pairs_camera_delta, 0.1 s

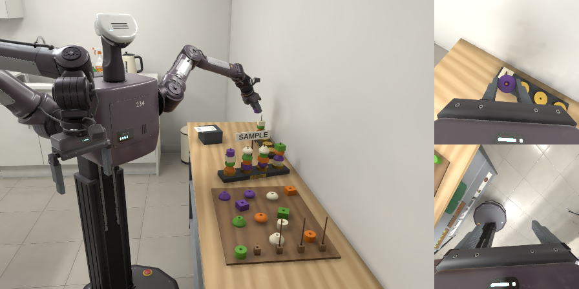R -315 82 775, -3 92 39, -62 28 -73, 110. L 228 -199 1839, 45 66 60, 53 34 -77, 36. Base. Camera 702, 3 -92 -38

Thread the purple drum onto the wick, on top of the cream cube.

R: position x=+1 y=+0 z=+0 | L: position x=+21 y=+1 z=+15 rotation rx=+0.1 ry=+0.0 rz=+0.0 grip=-10 | base forward=+0 left=+0 turn_left=+0.0
